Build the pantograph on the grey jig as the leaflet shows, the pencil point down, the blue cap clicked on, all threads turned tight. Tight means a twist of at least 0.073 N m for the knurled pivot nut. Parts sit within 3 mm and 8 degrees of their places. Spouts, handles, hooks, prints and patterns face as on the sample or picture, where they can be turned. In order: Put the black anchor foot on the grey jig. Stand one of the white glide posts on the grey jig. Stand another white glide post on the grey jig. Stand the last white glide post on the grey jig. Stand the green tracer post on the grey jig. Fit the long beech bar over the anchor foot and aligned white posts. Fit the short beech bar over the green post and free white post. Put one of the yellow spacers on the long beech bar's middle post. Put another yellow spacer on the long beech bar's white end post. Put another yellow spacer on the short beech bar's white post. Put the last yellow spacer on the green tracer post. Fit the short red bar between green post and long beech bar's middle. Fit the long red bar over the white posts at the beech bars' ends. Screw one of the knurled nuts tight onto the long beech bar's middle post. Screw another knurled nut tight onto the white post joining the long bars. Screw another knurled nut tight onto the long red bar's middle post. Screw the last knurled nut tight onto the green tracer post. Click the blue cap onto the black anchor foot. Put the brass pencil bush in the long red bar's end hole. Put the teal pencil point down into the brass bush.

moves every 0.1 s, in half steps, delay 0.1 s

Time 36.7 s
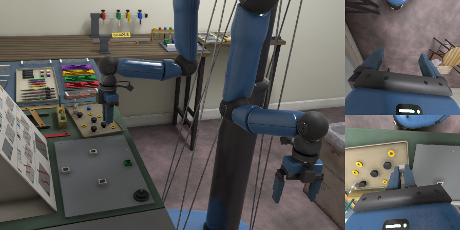C527 R450688595499600497552498415015e524633629 L597669466500600500599500514094e561633534

R510498392492508500500
R509498389493508503500
R509496389493508503500
R509496389492508500500
R509496389492508500500
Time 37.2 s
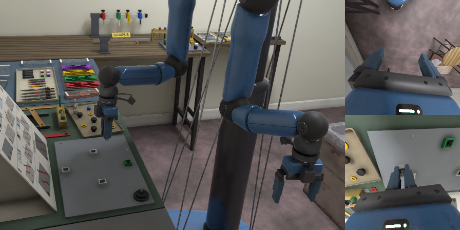C527 R453687565497600492545494411015e513633624 L596669466500600500599500514094e561633534

R508496391493508503500
R508496391493508503500
R508496391494508501500
R508496391494508501500
R508496395493508503500
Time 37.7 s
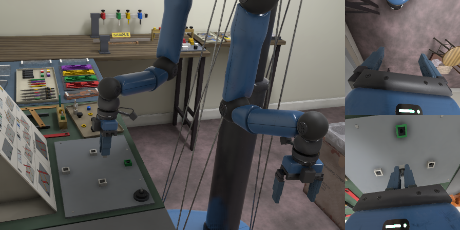C527 R456686534494599487538490408015e503631609 L596669466500600500599500514094e561633534

R508498406495508503500
R505504427496506501500
R504510452496504501500
R501510478
R499506494
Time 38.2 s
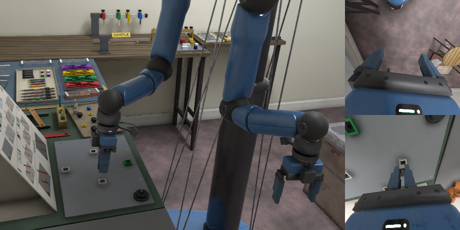C527 R457687512492598483533487406015e498627593 L596669466500600500599500514094e561633534

R500502500
hold
hold
hold
hold
R500502500
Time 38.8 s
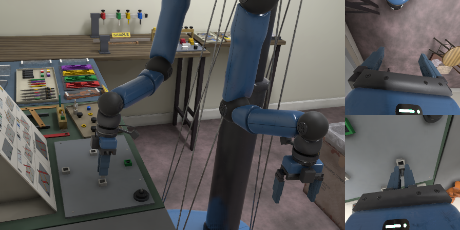C527 R457688511492598483533487406015e498626593 L597669466500600500599500514094e561633534

R500506500
R500508500
R500508500
R500508500
R500508500
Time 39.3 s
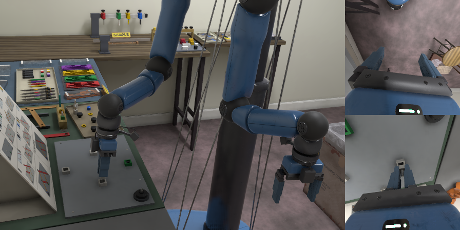C527 R457690511492598483533487406015e497626592 L596669466500600500599500514094e561633534

R500508500
R500508502
R502506502
R503504505
R503502505502500498500
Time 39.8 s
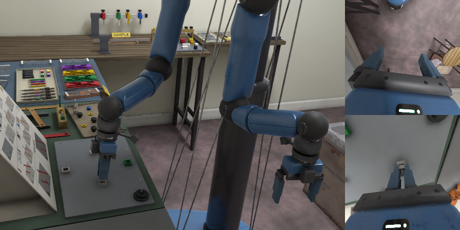C527 R457692511492598483533487406015e497626592 L596669466500600500599500514094e561633534

R502504502507500495500
R502506502511500494500
R502506500516500493500
R500508498516500491500
R500508498516500491500
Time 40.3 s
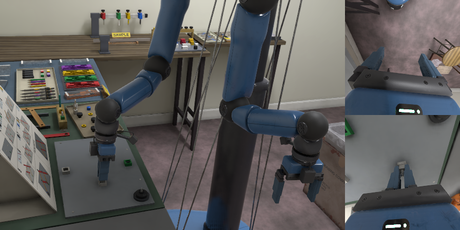C527 R457693511495599490532493406015e495624588 L596669466500600500599500514094e561633534

R500508498514500493500
R500506498
R500504500
R500502500500500500500
hold
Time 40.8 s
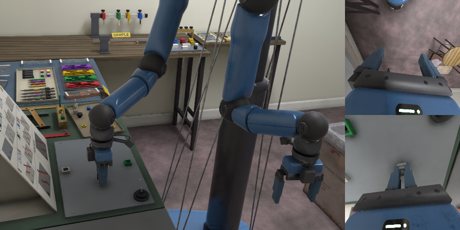C527 R457695511500600500532500405015e492620581 L596669466500600500599500514094e561633534

hold
R500500500500500500513
hold
hold
hold
hold
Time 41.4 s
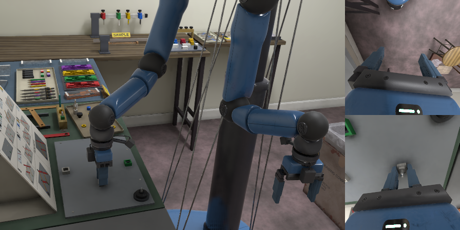C527 R457696511500600500532500405028e492620581 L597669466500600500599500514094e561633534

hold
R500496500
R500486500
R500472502
R498450510
R491444525500506500500
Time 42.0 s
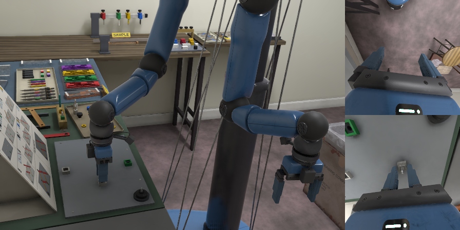C527 R457691511500600500532500405028e492620581 L596669466500600500599500514094e561633534

R478462557500516500500
R467482587500524500500
R463496598500528500500
R461500598502528500500
R461502598502526500500
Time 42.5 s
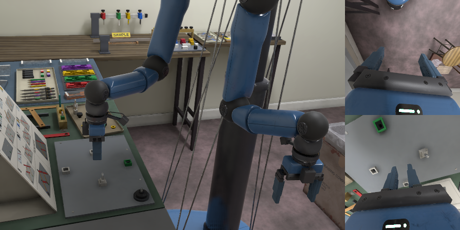C527 R450683531500600499514499401028e494627595 L596669466500600500599500514094e561633534

R463502597502526500500
R463502597500526500500
R463500597500526500500
R463500597502526500500
R463502597502526500500
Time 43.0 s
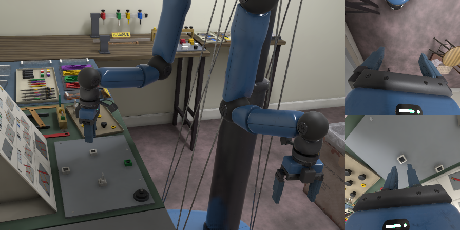C527 R439684558500600499488499401028e498631610 L597669466500600500599500514094e561633534

R461502596502526500500
R461500596502526500500
R461500596500526500500
R463502597500526500500
R463500597502526500500
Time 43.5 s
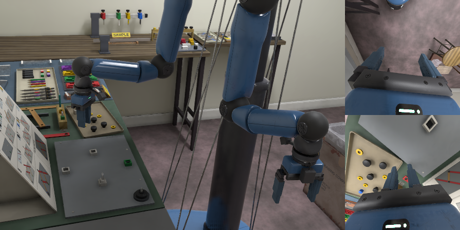C527 R429684585500600499464499407028e501632618 L597669466500600500599500514094e561633534

R461500596502526500500
R461500596502526500500
R461500596502526500500
R461500596502526500500
R462500594502526500500
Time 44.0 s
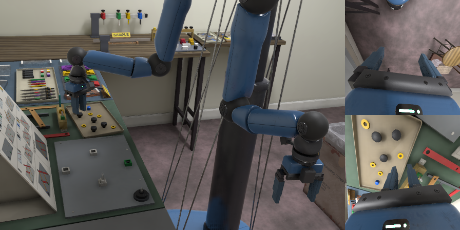C527 R418684612500600500441500419028e498632622 L597669466500600500599500514094e561633534

R463500590502524500500
R467502579500520500500
R476508556500516502500
R487510534502510502500
R495508515502504500500
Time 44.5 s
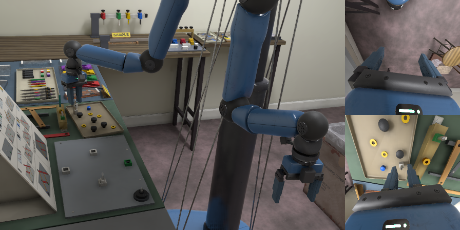C527 R410686633500600499427499432028e490630626 L596669466500600500599500514094e561633534

R497504504
R500502500
hold
hold
R502510500500498500500
R502522500500496500500
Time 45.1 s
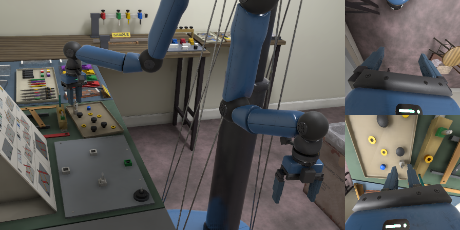C527 R409686634500600500426500433028e489630626 L596669466500600500599500514094e561633534

R502530500
R502534500
R500532500
R500524500
R500512500
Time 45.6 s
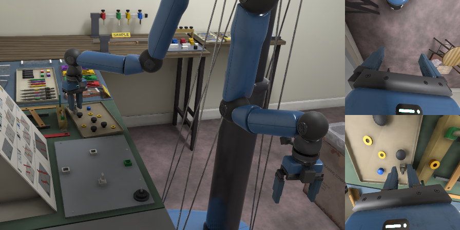C527 R410695634500600500427500432028e489630626 L596669466500600500599500514094e561633534

R500504500
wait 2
R500498500500500500483
hold
R500500500
hold
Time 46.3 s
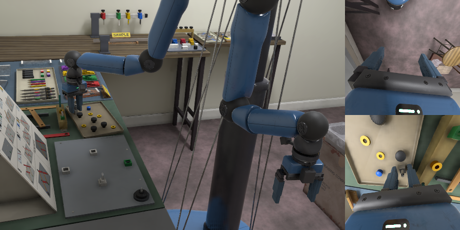C527 R410696634500600500427500432028e489630626 L596669466500600500599500514094e561633534

hold
hold
R500498500
R500488500500500500495
R501478496500500500504
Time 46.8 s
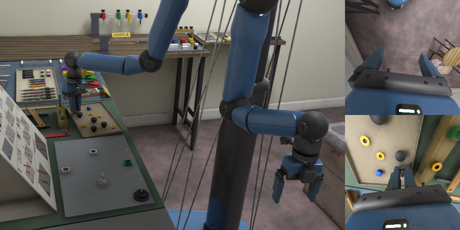C527 R410696634500600500427500432015e489630626 L596669466500600500599500514094e561633534

R505466478500502500500
R507460458498504500500
R510474431496508499500
R513490409494510499500
R513496400494510501500
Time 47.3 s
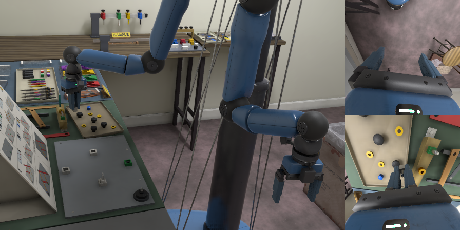C527 R412688622500600498424499435015e491631624 L597669466500600500599500514094e561633534

R513496399494512501500
R513498399494512501500
R513498399494512501500
R515498399494512501500
R515496399494512501500
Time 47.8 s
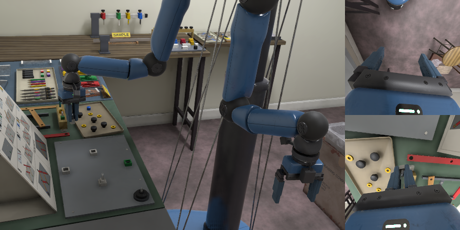C527 R415687593499600493417495444015e493631619 L596669466500600500599500514094e561633534

R513496399494510501500
R513496399494510501500
R513496400493512503500
R513498400493512503500
R513496399494510501500
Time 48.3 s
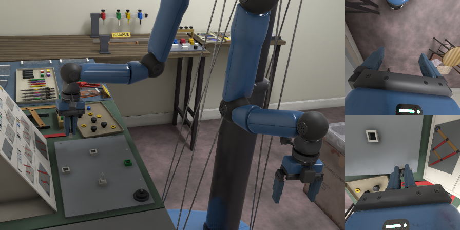C527 R419687565496599489412491454015e491630612 L596669466500600500599500514094e561633534

R513496400496510501500
R513496400495512503500
R513496400493512503500
R513496407494510501500
R511498417496508501500
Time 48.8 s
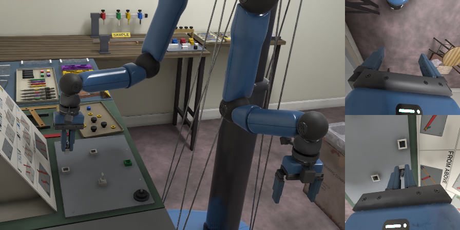C527 R423686537493599485407488464015e487626601 L596669466500600500599500514094e561633534

R509506439498506502500
R504510462498504502500
R502508482498502502500
R501506496
hold
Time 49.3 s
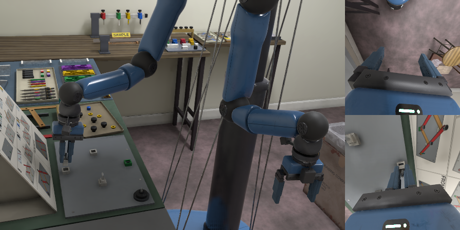C527 R425688524492598483406487469015e484623593 L596669466500600500599500514094e561633534

hold
hold
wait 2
R500502500
R500504500
R502506500
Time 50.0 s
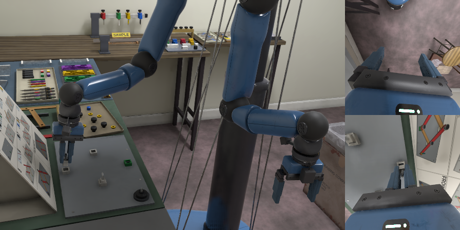C527 R425688524492598483406487469015e484623593 L597669466500600500599500514094e561633534

R502508500
R500510500
R500510500
R500508500
R500508500
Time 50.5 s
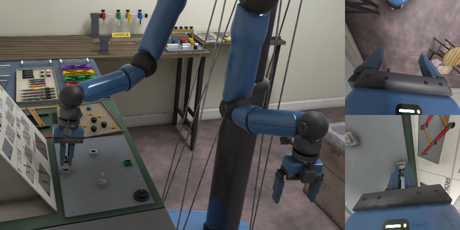C527 R425691524492598483406487469015e484623592 L597669466500600500599500514094e561633534

R500506502
R503502507
R503502507502502498500
R502504502507502497500
R500506502511500494500
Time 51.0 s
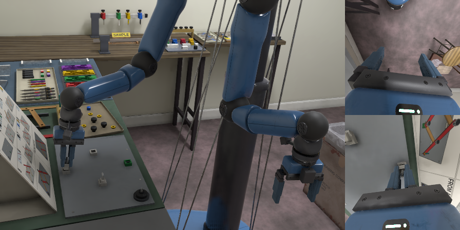C527 R425692525492598483406487469015e484623593 L597669466500600500599500514094e561633534

R500508500516500491500
R498510500516500491500
R498508498516500493500
R498506498513500495500
R500504500
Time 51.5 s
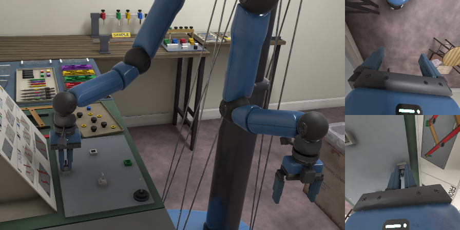C527 R425694524498600497405498468015e477616584 L596669466500600500599500514094e561633534

R500504500502500498500
hold
hold
R500500500498500500513
hold
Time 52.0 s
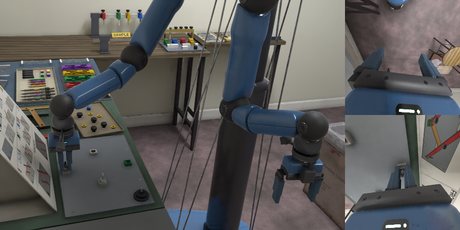C527 R425695524500600501405500468015e475613581 L597669466500600500599500514094e561633534

R500500500500500500500
hold
hold
R500492500
R500480502
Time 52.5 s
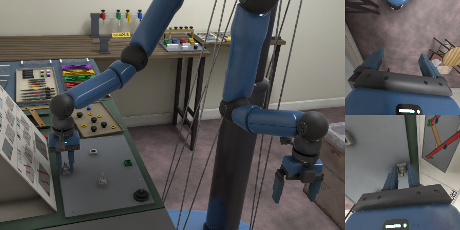C527 R425696524500600500405500468028e475614581 L596669466500600500599500514094e561633534

R499466516
R495452536500504500500
R491458563500508500500
R490478588500510500500
R487494601500512500500
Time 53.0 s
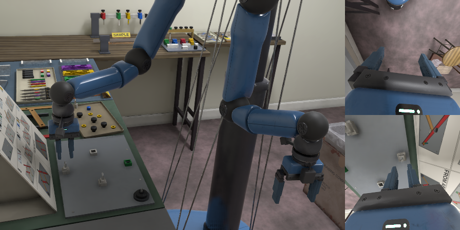C527 R423686532500600500404500471028e479619589 L597669466500600500599500514094e561633534

R484498605500514500500
R484500605502512500500
R486500603502512498500
R486500603502512498500
R485500603500512500500
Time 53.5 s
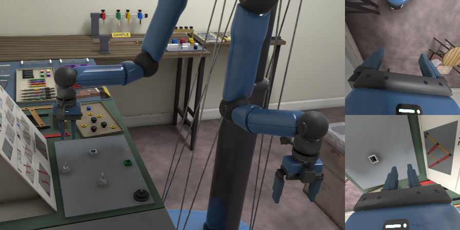C527 R419685561500600500402500483028e486627606 L596669466500600500599500514094e561633534

R484500603500514500500
R486500605502514500500
R486500603502512500500
R484500603502512500500
R485498603502512500500
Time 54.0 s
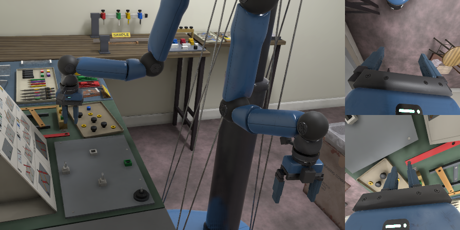C527 R415685590500600500400500495028e491630616 L596669466500600500599500514094e561633534

R486498603500512500500
R484498603500512500500
R485500603502512500500
R485500603502512500500
R484498603502512500500
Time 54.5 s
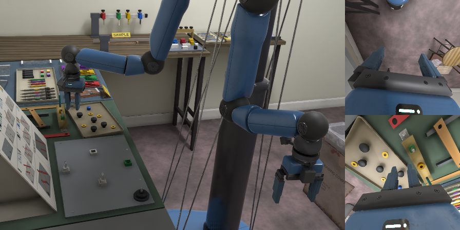C527 R411685619500600499400500507028e491631623 L597669466500600500599500514094e561633534

R486498597502512500500
R487500591502510500500
R488504575500508500500
R493508554500508500500
R496506530
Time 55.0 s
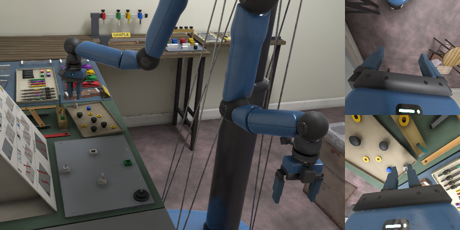C527 R407685645500600499401500517028e486629629 L596669466500600500599500514094e561633534

R498506510
hold
R500500500
hold
hold
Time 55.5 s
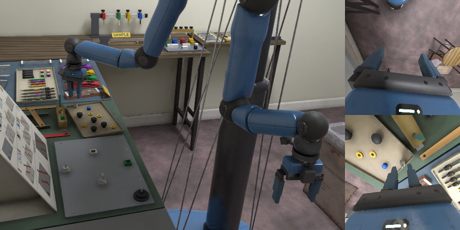C527 R407687649500600500402500519028e484628631 L597669466500600500599500514094e561633534

R500504500500504500500
R500508498500506500500
R500514498500508500500
R500520500500510500500
R500526500
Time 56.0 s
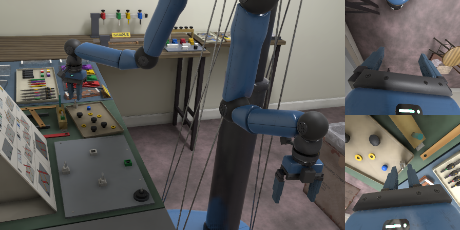C527 R407689649500600500403500524028e484628631 L596669466500600500599500514094e561633534

R500532500
R500528500
R500520500
R500510500
hold
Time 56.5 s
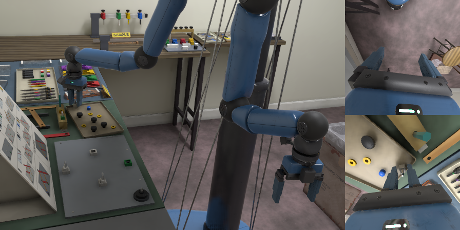C527 R407696649500600500403500526028e484628631 L596669466500600500599500514094e561633534

hold
R500500500500500500483
hold
hold
hold
hold
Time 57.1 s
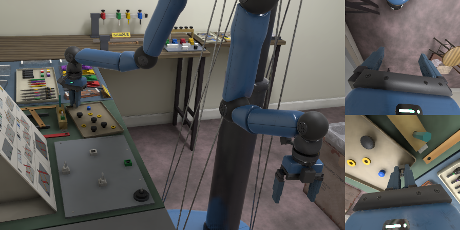C527 R407696649500600500403500526015e484628631 L596669466500600500599500514094e561633534

hold
R500498500500500500494
R500490498500500500504
R504480493
R510472473500496502500
R519468451500490502500
R529476428497486504500
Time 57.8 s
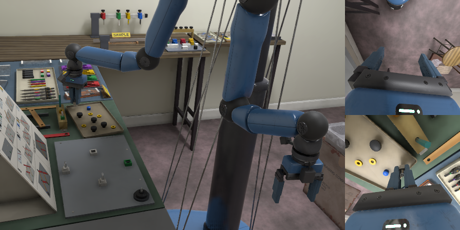C527 R408692645499600500403499524015e486629630 L596669466500600500599500514094e561633534

R535490413495484503500
R536496405497484504500
R536496405497484504500
R536496405495482503500
R536496405493482503500
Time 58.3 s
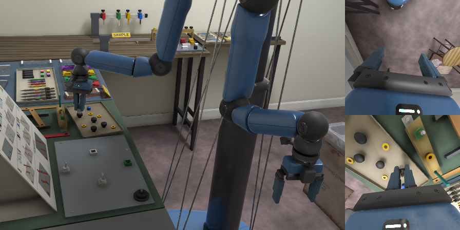C527 R418689620496600497400496508015e499632624 L597669466500600500599500514094e561633534

R536496405493484505500
R536496405495484505500
R536496405495482503500
R536494405495482503500
R536496405493484503500
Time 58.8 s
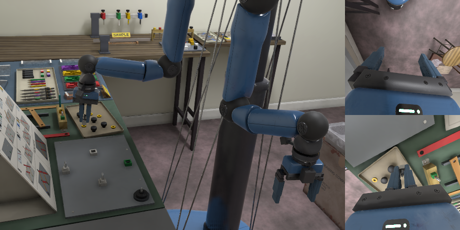C527 R428687593493599492401492491015e508633622 L597669466500600500599500514094e561633534

R536496405493484503500
R536494405495482503500
R536496405495482503500
R533498411494486501500
R529498420494488501500
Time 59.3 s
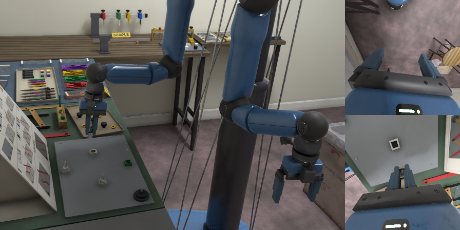C527 R438686567491599487404488476015e509633621 L597669466500600500599500514094e561633534

R521504441496488501500
R514510462496492501500
R506508481498496502500
R501504494
R500502498
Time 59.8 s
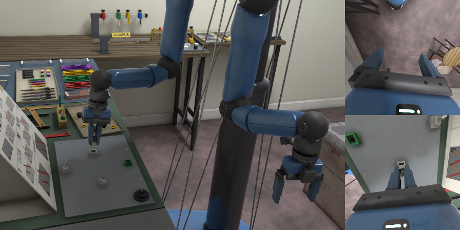C527 R443688555491598483406487469015e507633619 L596669466500600500599500514094e561633534

hold
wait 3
R500500500
R498504500
R498508500
R500508500
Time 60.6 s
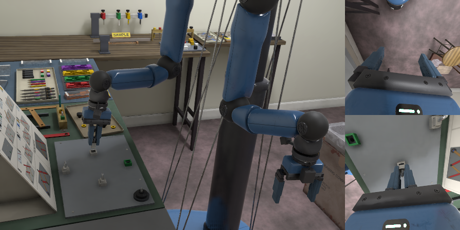C527 R443689555491598483406486469015e507633618 L597669466500600500599500514094e561633534

R500508500
R500510500
R500510500
R500508500
R502506502
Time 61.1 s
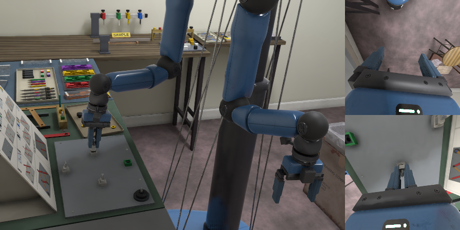C527 R443691555491598483406486469015e507633618 L597669466500600500599500514094e561633534

R503504507
R503502507502500498500
R502502502507500495500
R500504500511500494500
R500508498514500493500
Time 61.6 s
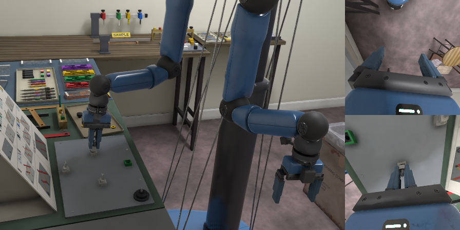C527 R443692555493599485406489469015e506633618 L597669466500600500599500514094e561633534

R500508498516500491500
R498506498516500491500
R498506498513500495500
R498506498
R500506498
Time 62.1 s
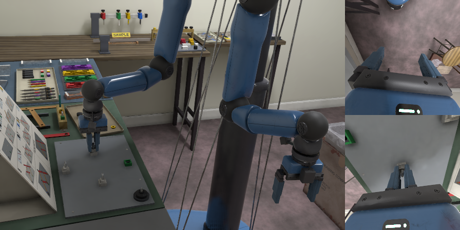C527 R442695555500600500405500468015e500631611 L596669466500600500599500514094e561633534

R500502500
hold
hold
R500500500500500498513
hold
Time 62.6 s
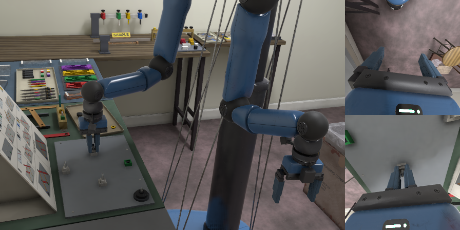C527 R443695555500600500405500468015e500631611 L597669466500600500599500514094e561633534

R500500500500500500500
hold
hold
R500498500
R500496500
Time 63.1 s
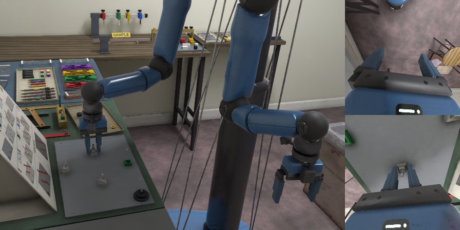C527 R443695555500600500405500468028e499631611 L597669466500600500599500514094e561633534

R500486500
R497472504
R489456512
R477448530
R458462555500502500500
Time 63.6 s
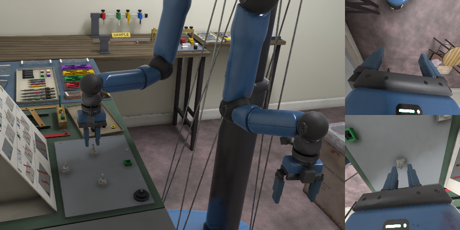C527 R441688557500600500405500468028e499631611 L597669466500600500599500514094e561633534

R444480574
R438490581
R436490583
R436490583502502500500
R436488581
